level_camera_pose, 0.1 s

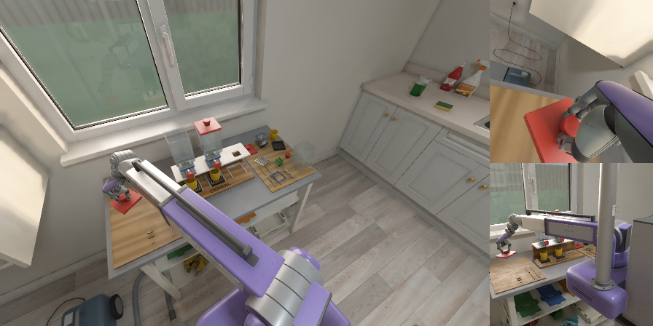R -517 698 483, 11 99 0, -99 11 -1, 20, tips 16 26 122, 24 62 123, 6 61 123, -8 28 65, -17 31 56. Base. Camera 874, 0 71 71, 100 0 0
R371674371511599500401511499020t500500500i500500500m500500500r500500500l500500500 B500500500

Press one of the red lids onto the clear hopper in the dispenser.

R375660373513599499403512522005t501516496i499493498m500493497r500501498l500500501
